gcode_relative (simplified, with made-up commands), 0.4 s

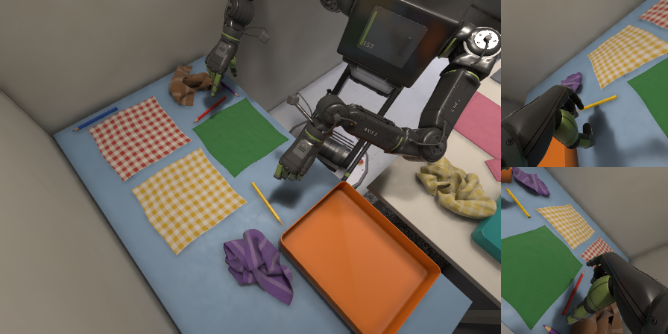R 447 -373 141, 0 0 -100, 100 0 0, 72, tips 15 -12 123, 15 106 124, 6 43 74, -10 40 66, -21 39 60. L 581 -30 118, 0 0 -100, -99 11 0, 18, tips 17 -23 107, 17 -69 108, 6 -43 74, -10 -40 66, -21 -39 60. Base. Camera 961 68 830, -40 -24 -88, -59 81 5

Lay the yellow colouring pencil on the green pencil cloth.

T1 G91 G1 X0.0 Y0.0 Z0.0 A0.0 B0.0 C0.0 S71.7
T2 G91 G1 X18.1 Y-0.9 Z-17.3 A0.3 B0.4 C-3.6 S14.5
T2 M100 (thumb) 0.0 -3.3 0.1
T2 M100 (index) -0.1 1.2 -0.1
